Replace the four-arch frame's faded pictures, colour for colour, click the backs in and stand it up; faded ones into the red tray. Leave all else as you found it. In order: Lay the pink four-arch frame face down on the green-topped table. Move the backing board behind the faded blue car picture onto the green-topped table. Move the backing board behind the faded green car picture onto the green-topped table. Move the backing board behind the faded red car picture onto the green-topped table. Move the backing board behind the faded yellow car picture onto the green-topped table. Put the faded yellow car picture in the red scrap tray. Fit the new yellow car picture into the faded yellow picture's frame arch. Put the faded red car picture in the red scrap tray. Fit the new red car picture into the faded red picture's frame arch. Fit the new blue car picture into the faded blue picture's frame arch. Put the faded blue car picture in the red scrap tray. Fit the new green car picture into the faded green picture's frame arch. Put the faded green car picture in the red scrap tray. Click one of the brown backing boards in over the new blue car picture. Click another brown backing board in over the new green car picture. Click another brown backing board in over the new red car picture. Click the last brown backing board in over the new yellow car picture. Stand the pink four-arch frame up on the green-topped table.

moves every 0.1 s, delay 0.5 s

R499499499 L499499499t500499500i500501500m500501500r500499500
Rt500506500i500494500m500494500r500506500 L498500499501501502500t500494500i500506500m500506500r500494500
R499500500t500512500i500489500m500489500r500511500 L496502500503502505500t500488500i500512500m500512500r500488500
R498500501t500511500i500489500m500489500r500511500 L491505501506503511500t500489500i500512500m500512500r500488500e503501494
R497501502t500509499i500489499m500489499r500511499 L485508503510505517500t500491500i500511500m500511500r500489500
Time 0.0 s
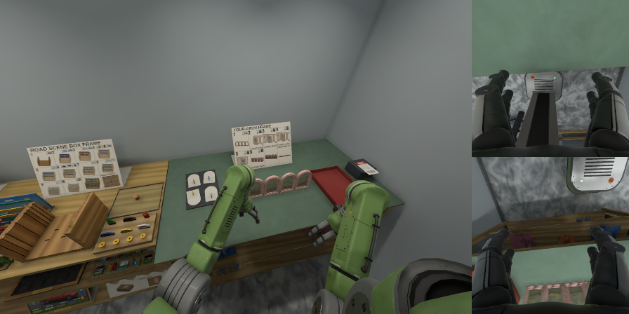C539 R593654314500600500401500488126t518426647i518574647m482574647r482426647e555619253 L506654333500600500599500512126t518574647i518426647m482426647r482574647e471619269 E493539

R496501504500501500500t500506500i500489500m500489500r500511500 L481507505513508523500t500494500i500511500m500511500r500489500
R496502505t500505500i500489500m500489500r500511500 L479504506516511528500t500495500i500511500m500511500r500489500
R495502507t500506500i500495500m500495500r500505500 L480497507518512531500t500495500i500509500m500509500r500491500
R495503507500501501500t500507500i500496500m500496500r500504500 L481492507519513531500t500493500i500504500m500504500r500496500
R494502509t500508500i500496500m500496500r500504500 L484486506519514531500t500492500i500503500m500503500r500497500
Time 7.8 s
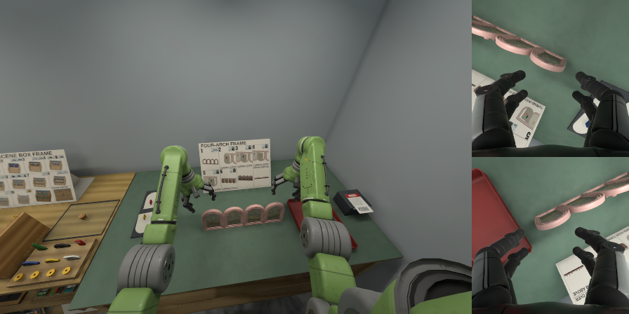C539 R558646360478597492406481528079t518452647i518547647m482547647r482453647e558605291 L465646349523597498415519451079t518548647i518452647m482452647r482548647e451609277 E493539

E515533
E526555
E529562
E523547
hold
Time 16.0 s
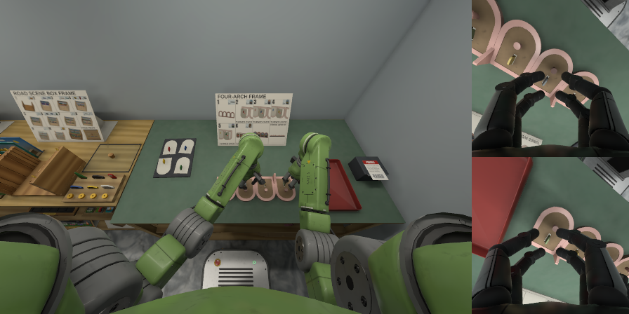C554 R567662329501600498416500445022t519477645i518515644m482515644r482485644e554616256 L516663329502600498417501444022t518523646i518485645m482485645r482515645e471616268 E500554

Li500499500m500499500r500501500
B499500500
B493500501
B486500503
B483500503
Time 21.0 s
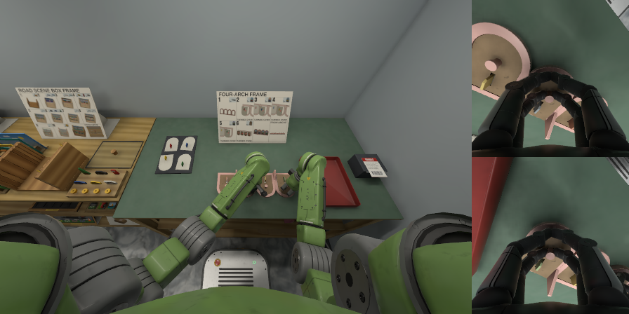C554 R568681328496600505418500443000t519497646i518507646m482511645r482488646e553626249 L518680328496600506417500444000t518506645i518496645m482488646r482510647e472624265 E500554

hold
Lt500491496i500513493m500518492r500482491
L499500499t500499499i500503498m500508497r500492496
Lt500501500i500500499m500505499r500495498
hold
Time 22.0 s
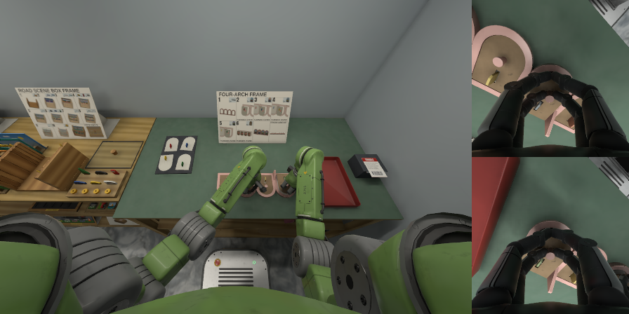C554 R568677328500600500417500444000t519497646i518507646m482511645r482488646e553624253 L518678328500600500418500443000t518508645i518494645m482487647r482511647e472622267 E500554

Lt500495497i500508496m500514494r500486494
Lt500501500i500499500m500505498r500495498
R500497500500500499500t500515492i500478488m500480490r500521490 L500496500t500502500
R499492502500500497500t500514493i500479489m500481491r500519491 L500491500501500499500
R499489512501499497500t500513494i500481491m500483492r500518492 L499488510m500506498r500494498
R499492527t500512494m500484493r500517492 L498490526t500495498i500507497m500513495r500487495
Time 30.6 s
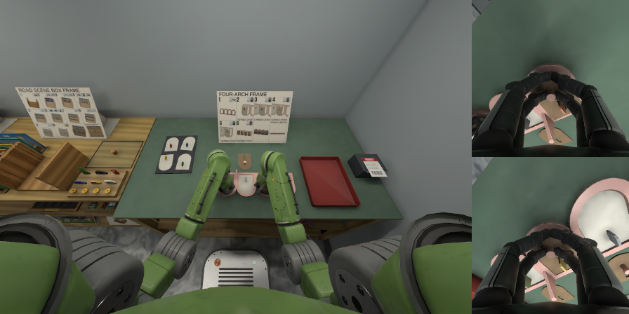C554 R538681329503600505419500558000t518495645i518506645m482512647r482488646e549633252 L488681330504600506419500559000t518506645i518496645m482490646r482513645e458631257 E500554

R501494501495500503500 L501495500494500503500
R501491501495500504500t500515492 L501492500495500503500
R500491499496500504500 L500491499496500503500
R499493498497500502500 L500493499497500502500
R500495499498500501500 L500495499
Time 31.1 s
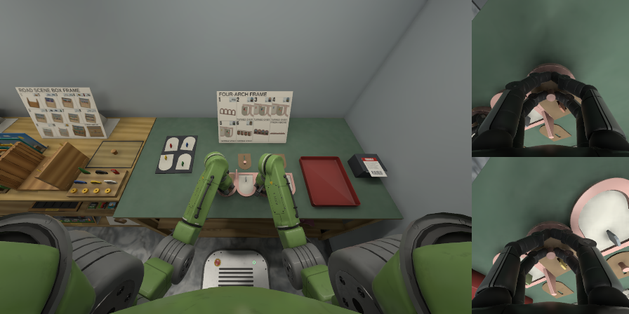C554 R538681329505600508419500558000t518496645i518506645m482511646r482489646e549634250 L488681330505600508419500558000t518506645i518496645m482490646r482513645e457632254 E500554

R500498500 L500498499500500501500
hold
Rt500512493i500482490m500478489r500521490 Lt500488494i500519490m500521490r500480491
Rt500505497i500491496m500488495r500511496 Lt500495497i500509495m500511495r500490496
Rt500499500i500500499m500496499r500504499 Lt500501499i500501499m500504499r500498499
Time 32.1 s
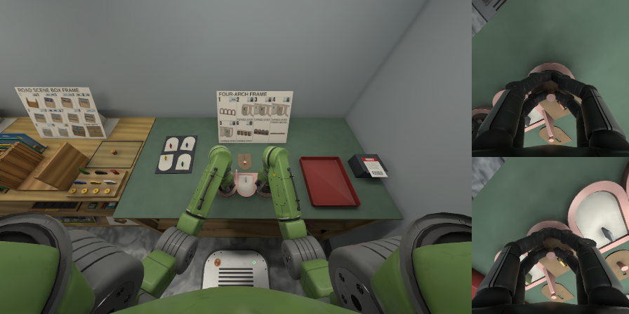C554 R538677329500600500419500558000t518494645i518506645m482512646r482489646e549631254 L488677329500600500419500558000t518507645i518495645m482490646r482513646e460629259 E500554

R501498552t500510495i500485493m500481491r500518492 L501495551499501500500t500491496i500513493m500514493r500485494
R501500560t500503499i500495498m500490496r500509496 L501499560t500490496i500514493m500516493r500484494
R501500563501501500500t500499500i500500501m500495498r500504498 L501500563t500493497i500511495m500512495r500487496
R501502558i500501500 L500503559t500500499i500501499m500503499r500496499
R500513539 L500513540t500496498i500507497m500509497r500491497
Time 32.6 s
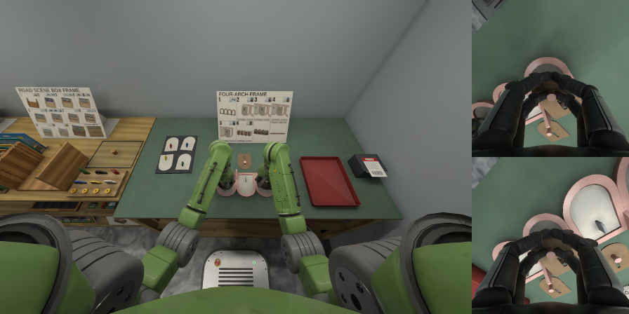C554 R538674335499600501419498558000t518494645i518507645m482512647r482488646e549630258 L488674335500600499419501558000t518507645i518495645m482490646r482514646e461627263 E500554

R500523519t500502499i500497498m500492497r500507498 L500523520t500491495i500514493m500515493r500485493
R500524505t500507497i500490496m500486495r500514495 L500524505t500490496m500516493
R500516500t500509496i500487494m500484493r500516493 L500516500
R500509498t500502498i500495497m500489495r500510495 L500509498t500496498i500506496m500509495r500490496
Rt500491501i500508501m500501499r500499499 Lt500506500i500493500m500498499r500500499
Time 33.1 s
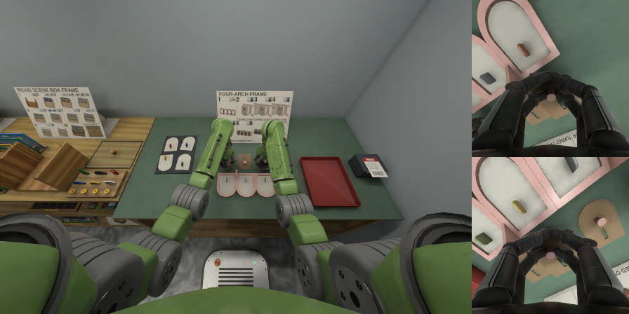C555 R538675363498600500419499559000t518493645i518507645m482512646r482488646e547624283 L489675363500600496419502559000t518508646i518495645m482490646r482514646e467618288 E500554

Rt500483501i500517502m500508500r500492500 Lt500514501i500484502m500490501r500506501
Rt500485502i500517503m500510501r500490501 Lt500514501i500484502m500489501r500508501
Rt500488502m500511501r500489502 Lt500509501m500489501r500508501
Rt500493502i500507501m500509501r500491502 Lm500494500
Rt500494502i500502500r500492502 Lm500498500
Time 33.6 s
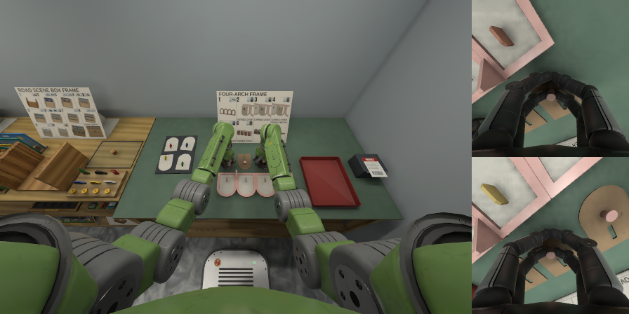C554 R539684367498600502419498559000t518493645i518506644m482512646r482488646e547624289 L489683367500600498419501559000t518507645i518495645m482490646r482514646e468618294 E500554

Rt500499501i500499500r500492502 Lr500502501
Rt500502500i500499500r500492502 Lm500501500
Ri500499500 Lr500501501
Rt500503500i500499500m500501501r500492503
Rm500500501
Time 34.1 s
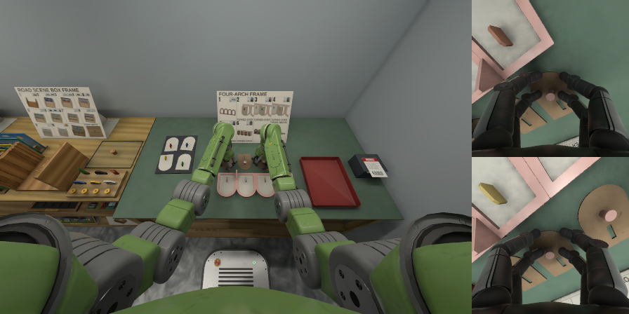C554 R539684367498600502419497559030t518477647i518523647m482522646r482482645e547624288 L489683366500600498419501559026t518521646i518479647m482478646r482521646e468619293 E500554

Rt500501500m500499501
R500502498 L500499499
R500497498m500499500 L500493499r500501500
R501490498m500499500 L500484499e500499502
R501476498m500498500 L499469500r500499500
R500463496500499500500t500504500i500497500m500496499r500505499 L494459499500498500500t500497500i500503500m500502500r500497500
R500460484499492500500t500505500i500495500m500494500r500509499 L473461500500493500500t500495500i500505500m500504500r500495500
R501464469499483499500 L449473500500488500500m500504500r500495500
R503476453499473499500t500502499i500498499m500498499r500504498 L432484501500484500500t500499500i500503499r500497499
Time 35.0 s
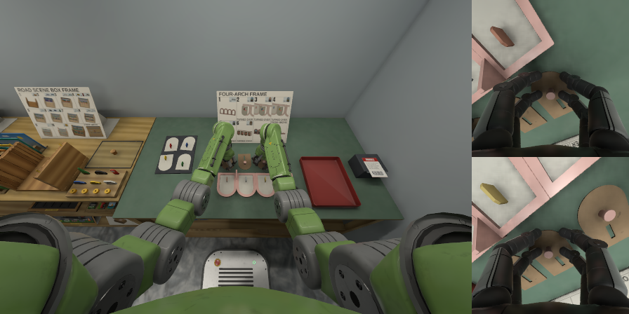C554 R539683366499600502419498558026t518479647i518521647m482523647r482475648e547624288 L489682366500600498419501559027t518521647i518479647m482479646r482522647e468619293 E500554

R503487444499467498500t500501500i500498500m500498500r500504499 L427491501500482500500t500495498i500509497m500508498r500491497
R504496445498468498500i500499500 L425494501500482501500t500499500i500502500m500501500r500498500
R503501454498473498500m500499500e503495461 L426496501500482501500t500495499i500507498m500506498r500493498e483499502
R502507471498482499500 L426497502500482501500t500502501i500496501m500498501r500503501e470499508
R501510486498491500500 L426498503500481500500r500503501e469495508
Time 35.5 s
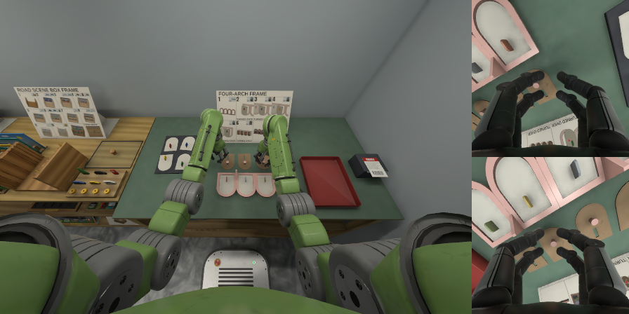C554 R539666358498600502411498545017t518484647i518517647m482517647r482481647e547621284 L475666367500600499413501549018t518517646i518483647m482482646r482518647e463615292 E500554

R501508495 L426500502500482500500
L428499502501482501500i500498501
L435501501501484501500
R500500498 L446503500501487501500
L466507499501492501500
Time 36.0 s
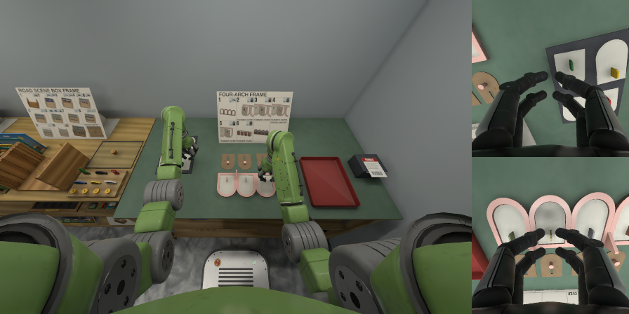C554 R541666338500600501400500502016t518484647i518516647m482516647r482484646e549622263 L437664369501600499402501519011t518514646i518487645m482486646r482513645e448615294 E500554

L484510500501496502500
L497508500
hold
L502499499500500500500
R501499499
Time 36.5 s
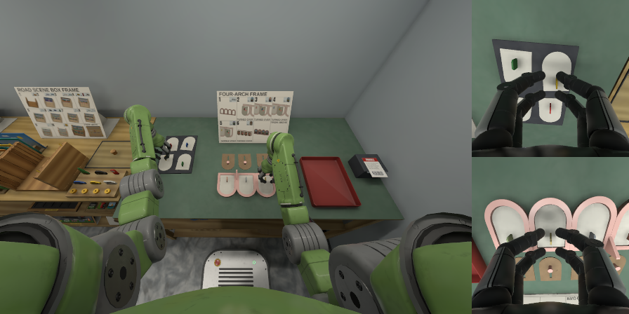C554 R541667337500600500400500501016t518484647i518516647m482516647r482484646e549623262 L405665370501600499400501491016t518516646i518484647m482484646r482516647e432610298 E500554

hold
hold
hold
hold
hold
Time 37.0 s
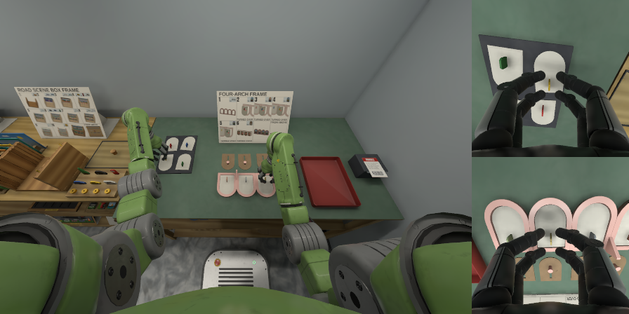C554 R541667337500600500400500501016t518484647i518516647m482516647r482484646e549623262 L403668370500600500401500489016t518516646i518484647m482484646r482516647e430610298 E500554

R502500499 L502498499
hold
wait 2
R500506499 L501505500
R500513499 L501512502
R500524499500499500500 L502521504
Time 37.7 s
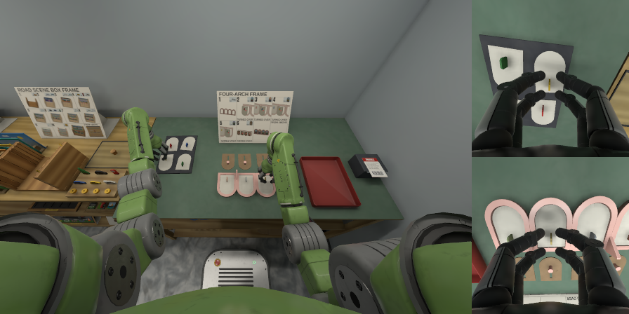C554 R541667337500600500400500501016t518484647i518516647m482516647r482484646e549623262 L403668370501600500401500489016t518516646i518484647m482484646r482516647e430610298 E500554

R500529499t500503500i500497500m500497500r500502500 L502526504501500501500t500498500i500503500m500502500r500497500
R500527499t500506500i500495500m500495500r500505500 L501525502t500495500i500505500m500504500r500495500
R501518499501500500500i500495500 L500518500i500505500m500505500
R501509499t500506500i500495500m500495500r500505500 L500507499t500495500i500505500m500505500r500495500
Rt500506500i500495500m500495500r500505500 Lt500495500i500505500m500505500r500495500
Rt500505500i500495500m500495500r500505500 L501499498t500495500i500505500m500505500r500495500
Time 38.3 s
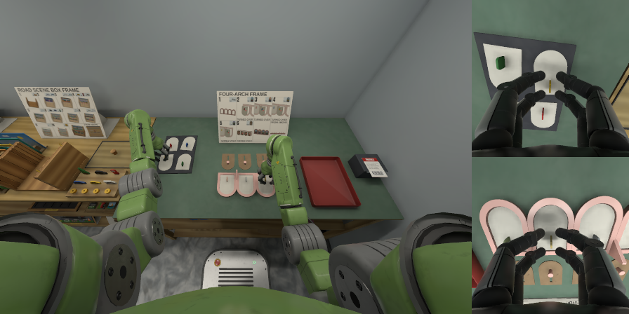C554 R541673337500600500400500501016t518484647i518516647m482516647r482484646e549625262 L403672371501600499401501489016t518516646i518484647m482484646r482516647e430611299 E500554

Ri500495500m500498500r500505500 Lt500495500i500505500m500505500r500495500
Ri500498499m500498499r500501499 Lt500499500i500502499m500502499r500497499
Rt500505498i500494497m500493497r500506497 Lt500497498i500507496m500507496r500492496
Ri500495497m500494497r500505497 Lt500493496i500512493m500513493r500487493
R501498499t500504498 L501498499t500490495i500515492m500516492r500483492
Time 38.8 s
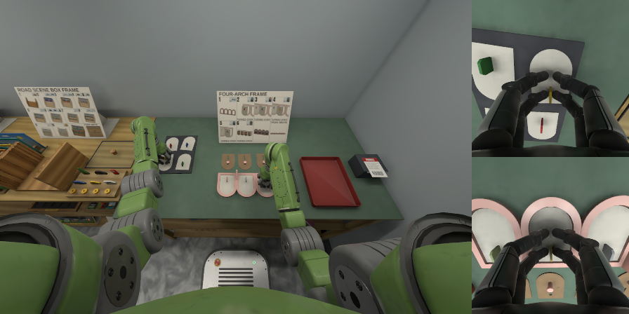C554 R541681337500600500400500501001t518493647i518510647m482510647r482490647e549629260 L403680372500600500401500490003t518510646i518490647m482490647r482510647e431613299 E500554

R501492499 L501492499t500497498i500505498m500507497r500493497
R501484499 L501484499t500499499i500502499m500504498r500496498
R501470499 L502470499t500500499
R505459498 L506460497i500502499
R525461496 L525463493499501500500
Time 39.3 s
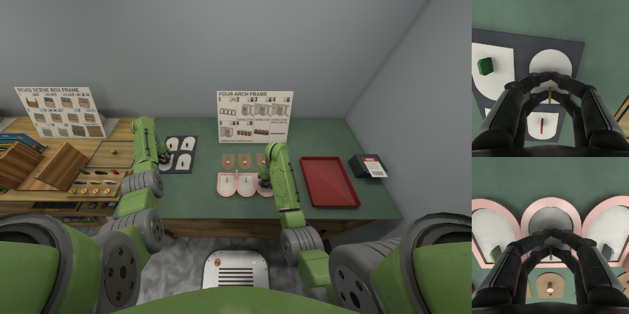C554 R541681337500600500400500501000t518495647i518508647m482509647r482492646e549629260 L403681372500600500401500490000t518506646i518495645m482492646r482507646e431613299 E500554

R548472493 L547474487499501501500
R565484491t500503498 L564485483498502501500e532512484
R573491490i500496498 L571492482498502501500t500497499i500503499
R575497490 L572496482498502501500
R575498490 L572498482498501501500
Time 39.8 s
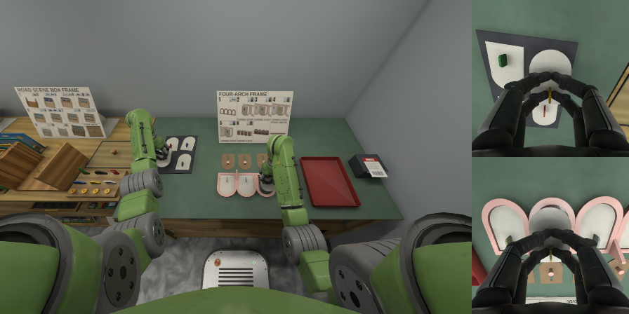C554 R543668336500600501400500501000t518495647i518508646m482508646r482492646e550625261 L405668371500600501401500489000t518508646i518494645m482491646r482508646e431611298 E500554

R574500490 L572498481498501501500t500498500
R573501490t500502499 L572498481498502501500
R566503491 L572498481
R555505492e519494509 L571498482498502500500e515498495
R535510494 L571499481498502501500
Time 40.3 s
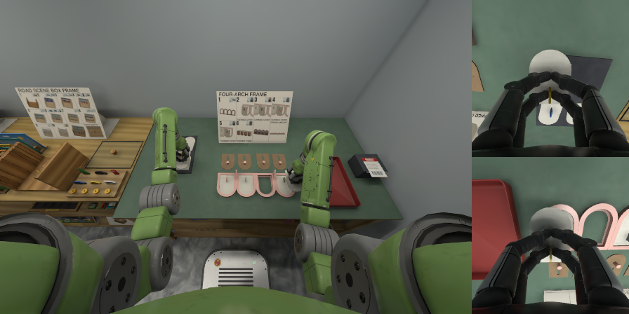C554 R575662332499600500400499501000t518495646i518508646m482508646r482492646e555620260 L437662363497600499400497492000t518507645i518494646m482491646r482508646e445615290 E500554

R517512497 L571499481
R505509498 L571500481499501501500
R500502499 L570500481498502500500
L570499481498502500500
L570500481499502500500
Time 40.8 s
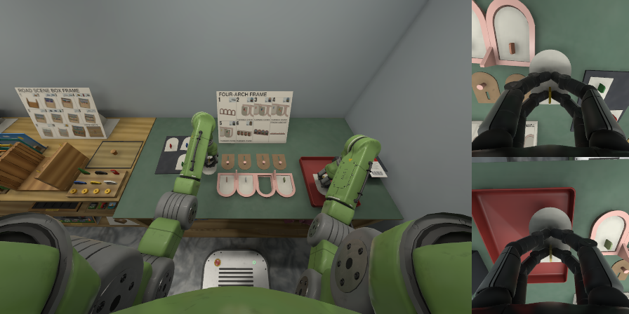C554 R608664328499600500400499501000t518495646i518508646m482508646r482492646e566617265 L472662354494600497400494495000t518507646i518494646m482491646r482508646e459616282 E500554

L570500481499502501500
L568500482
L561501484499501500500
L550504486
L531508491500501499500
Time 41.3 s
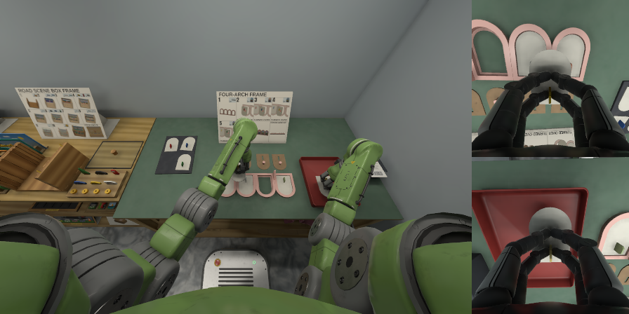C554 R610668328500600500400500501000t518495646i518508646m482508646r482492646e567618265 L509662345491600495400491498000t518507646i518494646m482491646r482508646e474611282 E500554

L514511495
L503508498
hold
hold
L499500499500500500500
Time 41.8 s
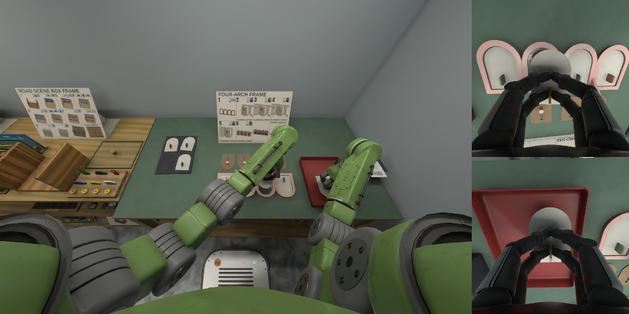C554 R610668328500600500400500501000t518495646i518508646m482508646r482492646e567618265 L539663337489599494401489501000t518507646i518494646m482491646r482508646e491604284 E500554

Le501503501
hold
hold
hold
hold
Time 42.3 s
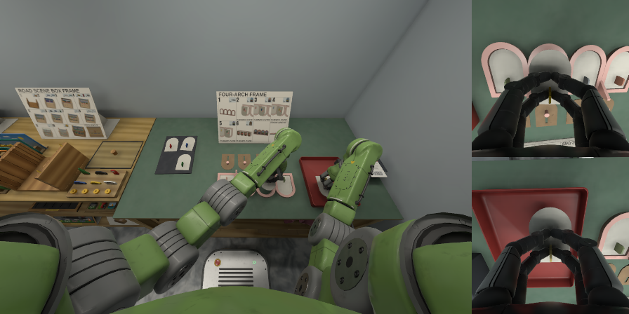C554 R610668328500600500400500501000t518495646i518508646m482508646r482492646e567618265 L541666337490599494401490501000t518507646i518494646m482491646r482508646e494605285 E500554

hold
L498499499
R498498499 L497500499
L497500499
hold
Ri500497498
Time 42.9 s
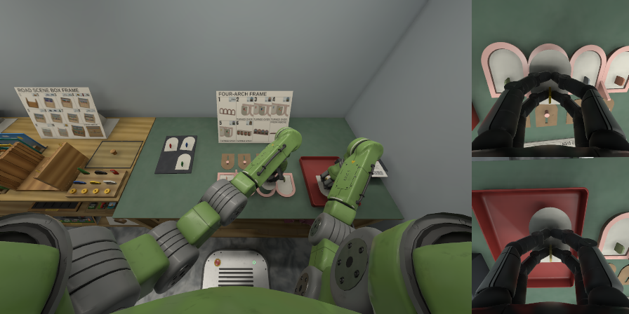C554 R610667328500600500400500501000t518495646i518508646m482508646r482492646e567618265 L541665337489599494401490501000t518507646i518494646m482491646r482508646e494605285 E500554

R499499499
R499501499 L499500499
R498505498499499500500i500497499 L498505499500500501500
R498510498498500499500 L498512499500499502500
R498518498498500499500 L498520499500499502500
R498523498i500496499 L498524499
R498525498499500500500 L498520499501500501500
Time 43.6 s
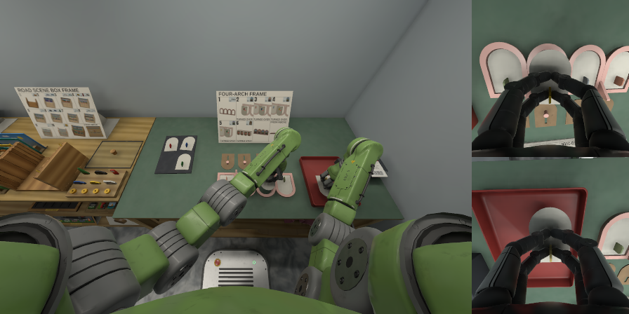C554 R610667328500600500400500501000t518495646i518508646m482508646r482492646e567618265 L541666337489599494401489501000t518507646i518494646m482491646r482508646e494605285 E500554

R498521499 L498514499
R499516499 L499510498
R499511499t500502499i500497499r500504499 L499506499
R499505498t500497499i500501499m500499499r500500499 L500503499
R499501499t500491500i500506500m500504500r500495500 L500500500
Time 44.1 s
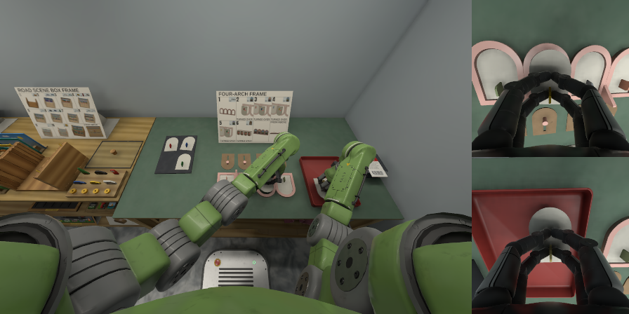C554 R609674327501600497400501500000t518495646i518508646m482508646r482492646e566621265 L540673337487599493401487500000t518507646i518494646m482491646r482508646e494607285 E500554

Rt500489500i500509500m500507500r500493500 L501499501
Rt500491501i500508501m500508500r500493501 L502499502500500499500
Rm500505501 L500502501500500496500
Rt500499500m500502500 L498504500501500494500
L497504499502500494500
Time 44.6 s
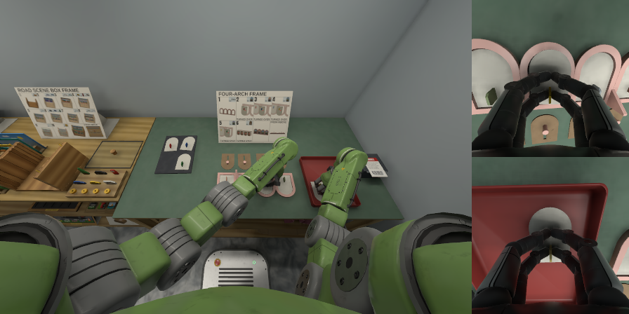C554 R609682327501600497400501500000t518494646i518508646m482509646r482492646e566624265 L540678337486599494401486500000t518507646i518494646m482491646r482508646e495609285 E500554

Rt500501500i500499500 L497503498502500494500m500505499
L498503498501500495500
R499498499 L498502499i500503499m500504499
R499495499 Lt500501500i500499500m500501499r500499499
R499489499 Lt500506500i500493501m500495500r500505500
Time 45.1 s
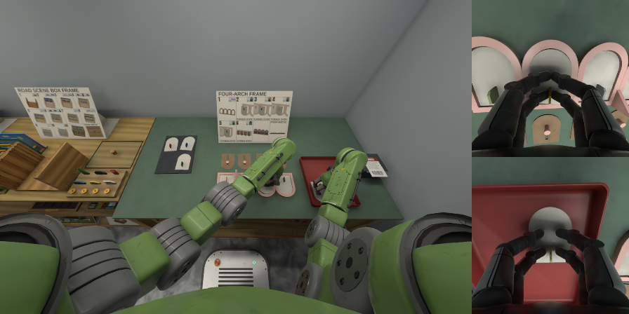C554 R609682327501600497400501500017t518483647i518516646m482516647r482484647e566624264 L540680338490599494400490500000t518507646i518494646m482492646r482508646e493610285 E500554

R499480499 Lt500508500i500490500m500493500r500508500
R497473499 Li500492501m500492501
R491467500 Lt500504500m500495500
R481467501 L499497499m500498500
R465477502e488489495 L499491499i500499500e501500501
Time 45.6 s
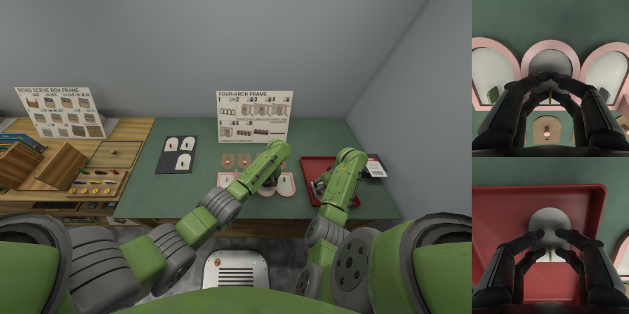C554 R609681327501600497400501500016t518484646i518516646m482516646r482484647e566624265 L540681338497600496400497500000t518507646i518494646m482492646r482508646e490613283 E500554

R452489502500500500500e491495496 L498482499e499497499
R446495502 L497468499501498499500
R444496503 L491462502500492499500
R444497503 L477469507498480498500
R444497504 L463482512496468496500
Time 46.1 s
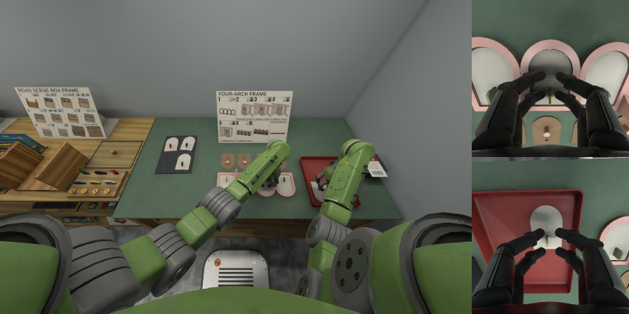C554 R605668327501600497400501500015t518484646i518515646m482516646r482484647e565619264 L540681338497600496400497500015t518516646i518485647m482484646r482516646e490613283 E500554

R445497504501500501500 L455491515496462495500
R444497503 L453494516496460496500
R445498503 L453496515495459496500
R445498503 L452496516496459495500
R445498503 L451496517497459495500
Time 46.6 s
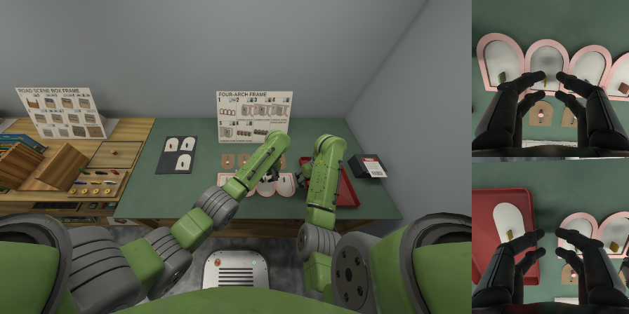C554 R580665330502600497400502500015t518484646i518515646m482516646r482484647e556620259 L536668339499600496401499487016t518516646i518484647m482484646r482516646e487611283 E500554

R445498503501500501500 L449496518497459495500
R445499503 L447497519498460495500
R445499504 L444497521499460495500
R445499504 L441497524500459495500
R446499503 L439497526500459495500
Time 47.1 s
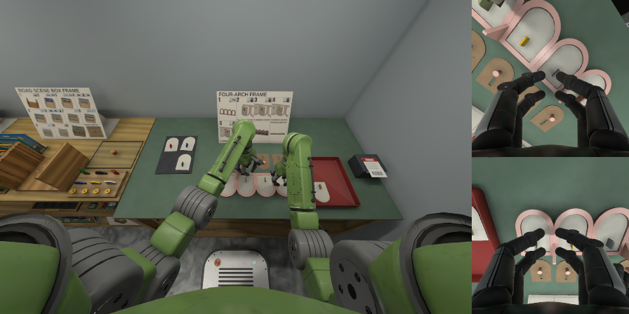C554 R552664332502600498400502500015t518484646i518515646m482516646r482484647e551622258 L514665347513599492433503426016t518516646i518484647m482484646r482516646e472610283 E500554

R446499503501500501500e482497514 L437498527501460496500e478505502
R447500503e480495514 L436498528502461496500
R449499503 L436498529504462497500
R454500503501500502500 L437498530504463497500
R464504502 L437499530504465497500
